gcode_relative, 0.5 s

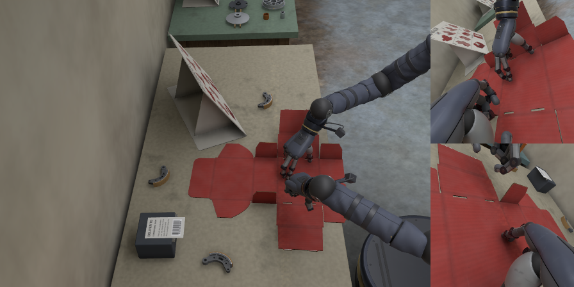R 548 -37 15, 3 1 -100, 72 69 3, 96, tips 15 -12 123, 23 104 125, 6 107 125, -10 40 66, -21 39 60. L 548 147 74, 5 -9 -99, -40 91 -11, 30, tips 16 -16 107, 16 -78 108, 6 -43 74, -10 -40 66, -21 -39 60. Base. Camera 666 1131 1251, 10 -72 -69, -100 -7 -7

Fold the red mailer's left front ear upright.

T1 G91 G1 X0.0 Y0.0 Z0.0 A0.0 B0.0 C0.0 S88.0
T1 M100 (middle) -1.0 -1.1 0.5
T2 G91 G1 X-77.1 Y20.0 Z-38.6 A0.0 B0.0 C0.0 S29.5
